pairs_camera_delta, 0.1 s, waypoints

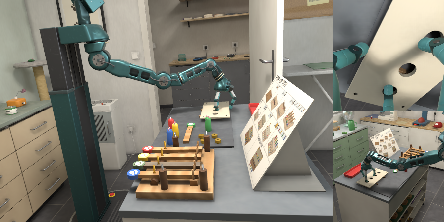R 313 -24 1520, 5 96 26, -98 0 21, 89, tips 0 -42 152, 50 29 152, -51 29 152. Base. Camera 466, -10 -96 -28

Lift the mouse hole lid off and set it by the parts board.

position x=+1 y=+6 z=+2 grip=-14 thumb thumb_x=+1 thumb_y=+4 thumb_z=+0 index index_x=-12 index_y=-6 index_z=-1 middle middle_x=+13 middle_y=-2 middle_z=+0 | base forward=+0 left=+0 turn_left=+0.0
